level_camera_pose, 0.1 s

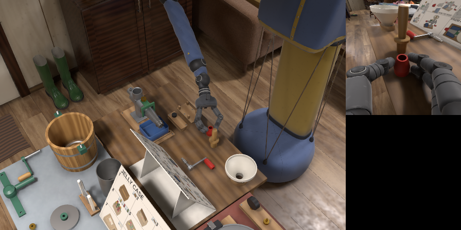R 136 1589 1273, 9 37 -92, -99 0 -10, 32, tips 0 -31 177, 15 18 179, -15 28 178. Base. Camera 1621, -2 76 65, 100 3 0
R534897568509537408401500490032t500500500i500500500m500500500 B500500500

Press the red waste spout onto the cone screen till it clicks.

R534897568509538408401500490012t500516495i500490496m500489497
